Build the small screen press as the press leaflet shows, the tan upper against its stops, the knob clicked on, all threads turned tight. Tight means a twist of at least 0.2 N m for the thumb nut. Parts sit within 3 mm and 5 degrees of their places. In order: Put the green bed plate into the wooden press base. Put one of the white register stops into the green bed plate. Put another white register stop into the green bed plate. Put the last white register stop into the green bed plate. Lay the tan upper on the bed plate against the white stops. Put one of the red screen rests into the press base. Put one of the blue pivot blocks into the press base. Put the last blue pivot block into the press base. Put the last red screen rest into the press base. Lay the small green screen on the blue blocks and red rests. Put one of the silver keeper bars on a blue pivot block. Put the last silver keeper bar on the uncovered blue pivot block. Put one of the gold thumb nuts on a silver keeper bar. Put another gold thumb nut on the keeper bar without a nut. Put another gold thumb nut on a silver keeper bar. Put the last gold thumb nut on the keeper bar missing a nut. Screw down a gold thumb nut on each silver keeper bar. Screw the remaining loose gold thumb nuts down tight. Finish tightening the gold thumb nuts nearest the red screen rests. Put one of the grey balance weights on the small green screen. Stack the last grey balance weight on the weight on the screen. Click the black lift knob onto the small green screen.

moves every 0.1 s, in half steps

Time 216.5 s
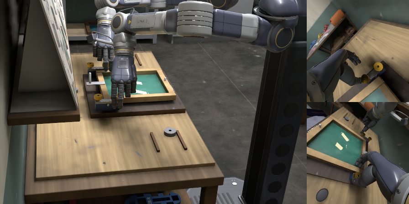C527 R469662636500600500503500400042t513515625i524572625m506573625r490541566l479539559e512619723 L481662566501600500497500600042t502485624i524428626m507427625r490460566l479461559e533587542

R507500460t506505500 L464500506t509488500
R487500464t502507499 L474500524t512492500
R471500477t499508499 L485500535
R465500500 L509502539t512507502e491500519
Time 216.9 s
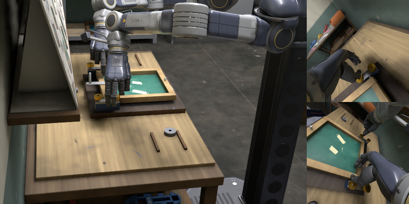C527 R466662629501600500503500400033t521524624i524572625m506573625r490541566l479539559e508619717 L477661570500600499497501600019t513462620i524428626m507427625r490460566l479461559e530589546

R468500518t495501500 L525502536t509514503e496496509
R482500530t494498500 L523500535t506521505e495502510
R497500538t494494501 L513500538t500528506e490504517
R516500539t496492501 L508500535t495533506
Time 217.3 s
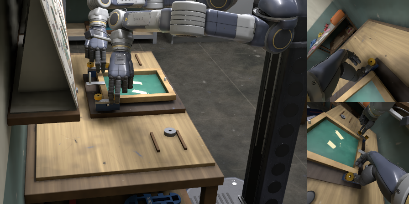C527 R462662634500600500502500400028t512529623i524572625m506573625r490541566l479539559e509619718 L479661574499600500496500600029t528472623i524428626m507427625r490460566l479461559e529588547

R529500535t499489502 L511502522501502498500t489531504
R525500528t504489502 Lt491508501
R514498519t507494502e508496514 Lt494493500
R502498508t503500500 Lt497489500
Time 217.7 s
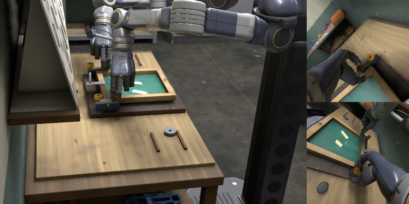C527 R466662640500600500503500400040t514518625i524572625m506573625r490541566l479539559e512620724 L480661577500600500497500600042t516485625i524428626m507427625r490460566l479461559e529588549

Rt502503500 Lt499491499
hold
hold
hold
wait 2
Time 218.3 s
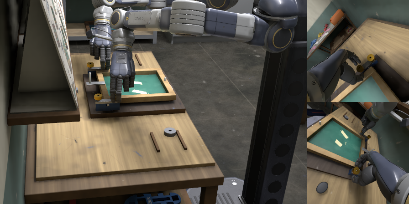C527 R466662640500600500503500400036t515521625i524572625m506573625r490541566l479539559e512619724 L480662576500600500497500600036t515479624i524428626m507427625r490460566l479461559e529588548

R502498499t500505500i500495500m500495500 L502500499500502500500t500497500i500506499m500504500
R502496501501502502500t500506500 Lm500505500
Rt500506500i500494500m500495500 L502500499500504500500t500497500i500506500m500505500
R504498499500506500500t500505500i500494500m500495500 L502498499500506500500t500497500i500504500m500505500
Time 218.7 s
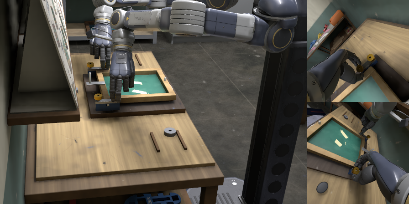C527 R466661640500600500502500400026t515526625i524567626m506568625r490541566l479539559e513619724 L480662576500600500499500600028t515476624i524433625m507432625r490460566l479461559e529588548

R503500497500514500500t500505500i500494500m500495500 L501498498500514500500t500497500i500504500m500505500
R502500499500526500500t500500499i500494500m500495500 L502498499500526500500t500496500i500505500m500505500
R502500499500544500500i500499500m500494500 L502498499500544500500t500496500i500504500m500505500
R502500499500562500500t500502499i499498499m500499499e516480527 L502500499501562502500t499496500i500499500m500505500e525478464
